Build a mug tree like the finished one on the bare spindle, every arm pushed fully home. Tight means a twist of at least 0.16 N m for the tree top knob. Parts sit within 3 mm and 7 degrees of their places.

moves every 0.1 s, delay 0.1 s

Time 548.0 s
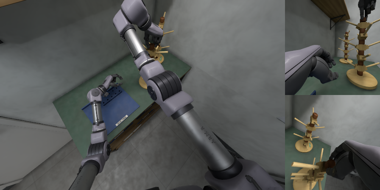C563 R514594373500600500588500548024t515526624i522566626m505565626r488543556l472541551e518571288 L458654352571561536502550413022t515471625i522434625m505435625r489460566l473462559e445642236

Rt499500500i500499500m500499500
Rt500499500i500501500m500501500
R500501500
Rt501501500i500502500m500501500
Rt501501500m500502500
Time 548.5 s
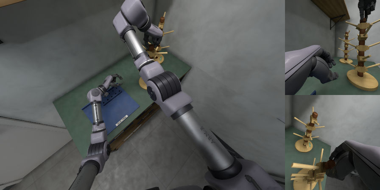C563 R514595373500600500588500548029t515523625i522567626m505566626r488543556l472541551e517572288 L458654352571561536502550413022t515471625i522434625m505435625r489460566l473462559e445642236

Rt501497500i500505500m500506500
Rt501494499i501507499m500508499r500498504l500498504
Rt500493499i501507499m500508499r500497506l500499504
Rt500496500m500505500r500498507l500499504
Rt499500500r500499506l500499505
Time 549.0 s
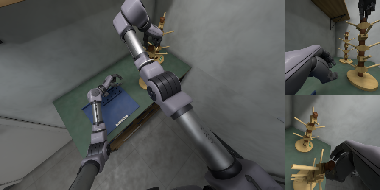C563 R514595373500600500588500548043t515516624i523575625m505575625r489541560l473539554e517572288 L458654352571561536502550413022t515471625i522434625m505435625r489460566l473462559e445642236

Rt500502500r500500504
Rr500500503l500499504
hold
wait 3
R500495500
R500482500
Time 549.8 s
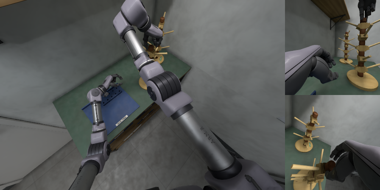C563 R514595373500600500588500548044t515517624i523576625m505576626r489540566l473538560e517572288 L458654352571561536502550413022t515471625i522434625m505435625r489460566l473462559e445642236

R501468498501499501500
R505457494502496502500
R512462491502493503500
R524479494502491504500
R536497500502490504500
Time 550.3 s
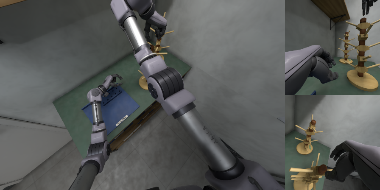C563 R516580371497600502585501552044t515517624i523576625m505576626r489540566l473538560e518569289 L458654352571561536502550413022t515471625i522434625m505435625r489460566l473462559e445642236

R546514508503491503500
R550523512504492503500 L500500500
R550531512504493502500
R545536507504493500500
R539544501504492499500
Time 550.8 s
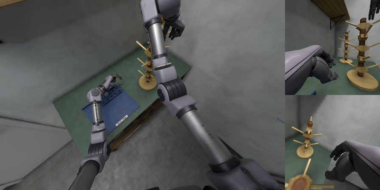C563 R537586375491599507576503565044t515517624i523576625m505576626r489540566l473538560e530588292 L458654352571561536502550413022t515471625i522434625m505435625r489460566l473462559e444642236

R532549495503492500500
R525551489502492500500
R519552484501492500500
R513555478500492500500
R509552475499492500500
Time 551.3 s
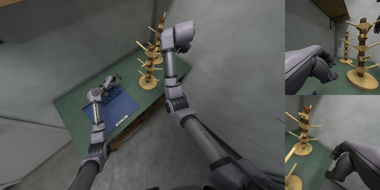C563 R553611372490599510566499575044t515517624i523576625m505576626r489540566l473538560e542614285 L458653352571561536501550413022t515471625i522434625m505435625r489460566l473462559e444642236

R508552473499492500500
R508552472499492500500
R508551471499492500500
R507551470499492500500
R507549470499492500500
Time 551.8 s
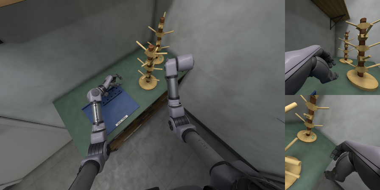C563 R557637358489599507554500584044t515517624i523576625m505576626r489540566l473538560e550636267 L458654352571561536501550413022t515471625i522434625m505435625r489460566l473462559e444642236

R508551470498492499500
R508550471498492499500
R507551470498492499500
R508550469498493499500
R508549469498493499500
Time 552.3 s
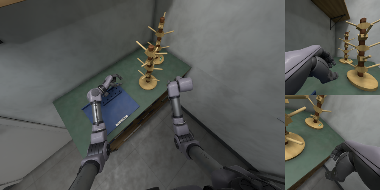C563 R561663342489599503541501591044t515517624i523576625m505576626r489540566l473538560e559650245 L458654352571561536501550413022t515471625i522434625m505435625r489460566l473462559e444642236

R508547467498493499500
R507544467499493500500
R506534472499495500500
R504523480499496500500
R502510491
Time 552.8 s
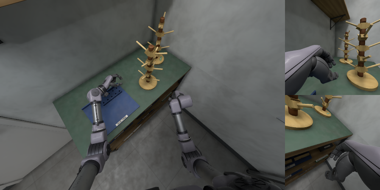C563 R565686326490600499531504595044t515517624i523576625m505576626r489540566l473538560e567655223 L458654352571561536501550413022t515471625i522434625m505435625r489460566l473462559e444642236

hold
hold
hold
hold
hold
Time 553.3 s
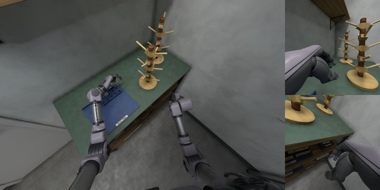C563 R565688323490600499529504596044t515517624i523576625m505576626r489540566l473538560e568655220 L458654352571561536502550413022t515471625i522434625m505435625r489460566l473462559e445642236

hold
hold
hold
hold
hold
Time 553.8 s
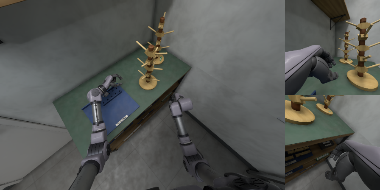C563 R565688323490600499529504596044t515517624i523576625m505576626r489540566l473538560e568655220 L458654352571561536502550413022t515471625i522434625m505435625r489460566l473462559e445642236

done
